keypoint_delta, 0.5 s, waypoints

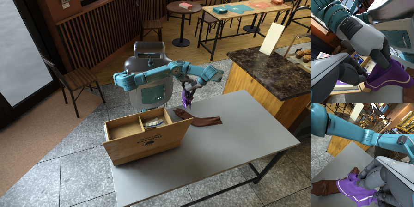R 203 842 984, 0 100 0, 99 0 16, 0, tips 15 38 125, 20 51 126, 5 51 126. L 214 841 907, 0 100 0, 99 0 16, 0, tips 11 -43 123, 21 -48 125, 4 -50 125. Base. Camera 1162, -1 70 71, 100 2 0

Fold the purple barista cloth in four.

R500500500500500500500500500t502509494i500497497m499503498 L500500500t507478490i499515493m501508496 B500500500
